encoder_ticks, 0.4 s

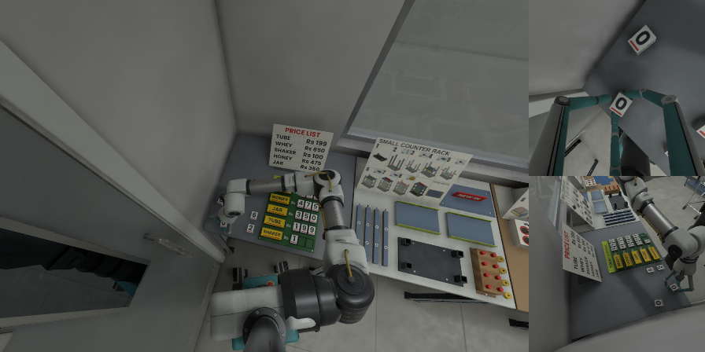R joints 67 16 -98 97 -117 61 6, 382 160 28, 6 32 -95, -17 -93 -32, 34, tips 0 -18 197, 25 10 199, -23 9 198. Torso joints 450. Base. Camera 43 -12 1155, 45 -5 -89, -12 -99 0
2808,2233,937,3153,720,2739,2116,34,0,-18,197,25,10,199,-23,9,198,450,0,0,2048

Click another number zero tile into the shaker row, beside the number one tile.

2844,2328,942,3288,725,2766,2169,44,0,-28,199,24,15,200,-24,15,200,449,0,0,2048
